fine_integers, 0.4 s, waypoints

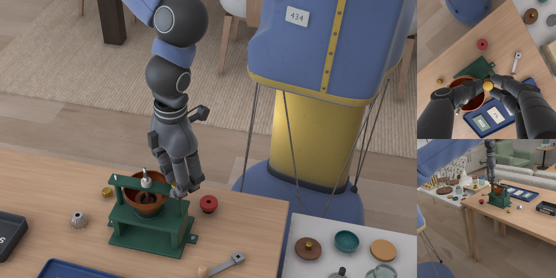R 726 -124 183, -1 0 -100, 49 87 0, 14, tips 0 -19 176, 15 17 177, -15 18 177. Camera 1332 227 925, -68 -31 -67, -41 91 0
72618,-12407,18258,-7899,-30341,-11,1378,0,-1885,17587,1517,1735,17725,-1517,1752,17674

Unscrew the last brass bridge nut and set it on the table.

72924,-12462,18339,4219,-31073,-71,0,0,-896,17200,1517,1099,17499,-1517,1103,17500
